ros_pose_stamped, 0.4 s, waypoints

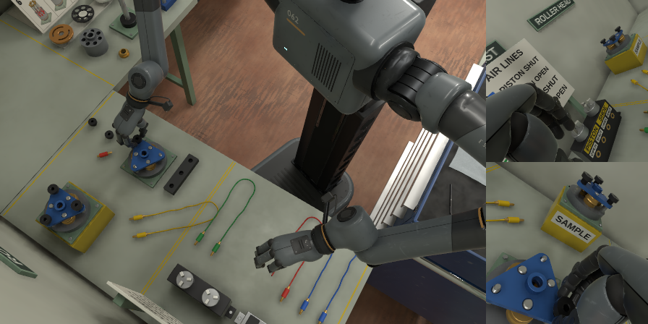R 517 -278 946, 0 1 -100, 99 10 0, 19, tips 15 27 123, 25 63 124, 6 63 125, -14 42 56. L 448 261 1071, 37 -9 -93, -84 39 -37, 36, tips 17 -21 124, 26 -73 125, 6 -73 125, -13 -40 67. Camera 598 357 2023, -24 -32 -92, -78 62 -1
right_pose: {position: {x: 0.5168, y: -0.2783, z: 0.9459}, orientation: {x: -0.669, y: -0.743, z: -0.004, w: 0.003}}
right_gripper: {position: 0.0193}
right_thumb: {thumb_x: 0.0154, thumb_y: 0.0273, thumb_z: 0.1234}
right_index: {index_x: 0.0250, index_y: 0.0632, index_z: 0.1241}
right_middle: {middle_x: 0.0056, middle_y: 0.0630, middle_z: 0.1247}
right_ring: {ring_x: -0.0135, ring_y: 0.0424, ring_z: 0.0562}
left_pose: {position: {x: 0.4478, y: 0.2608, z: 1.0708}, orientation: {x: -0.532, y: 0.825, z: -0.139, w: 0.133}}
left_gripper: {position: 0.0357}
left_thumb: {thumb_x: 0.0169, thumb_y: -0.0210, thumb_z: 0.1238}
left_index: {index_x: 0.0259, index_y: -0.0733, index_z: 0.1251}
left_middle: {middle_x: 0.0056, middle_y: -0.0731, middle_z: 0.1249}
left_ring: {ring_x: -0.0131, ring_y: -0.0400, ring_z: 0.0665}

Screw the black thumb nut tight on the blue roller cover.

right_pose: {position: {x: 0.5185, y: -0.2760, z: 0.9460}, orientation: {x: -0.916, y: -0.401, z: -0.004, w: -0.001}}
right_gripper: {position: 0.0053}
right_thumb: {thumb_x: 0.0190, thumb_y: 0.0467, thumb_z: 0.1182}
right_index: {index_x: 0.0241, index_y: 0.0566, index_z: 0.1221}
right_middle: {middle_x: 0.0056, middle_y: 0.0544, middle_z: 0.1213}
right_ring: {ring_x: -0.0134, ring_y: 0.0424, ring_z: 0.0561}
left_pose: {position: {x: 0.4493, y: 0.2614, z: 1.0709}, orientation: {x: -0.532, y: 0.825, z: -0.140, w: 0.132}}
left_gripper: {position: 0.0352}
left_thumb: {thumb_x: 0.0171, thumb_y: -0.0211, thumb_z: 0.1238}
left_index: {index_x: 0.0257, index_y: -0.0719, index_z: 0.1240}
left_middle: {middle_x: 0.0056, middle_y: -0.0723, middle_z: 0.1239}
left_ring: {ring_x: -0.0133, ring_y: -0.0407, ring_z: 0.0657}
